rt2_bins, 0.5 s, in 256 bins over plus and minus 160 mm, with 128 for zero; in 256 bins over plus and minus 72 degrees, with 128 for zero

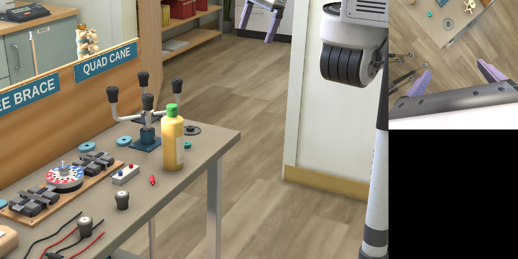R 597 -255 276, 22 17 -96, 91 -40 14, 110. Base. Camera -86 1062 641, 51 -75 -41, -83 -56 -1

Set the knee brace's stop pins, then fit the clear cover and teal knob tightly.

0 128 128 128 128 128 128 0 169 177 127
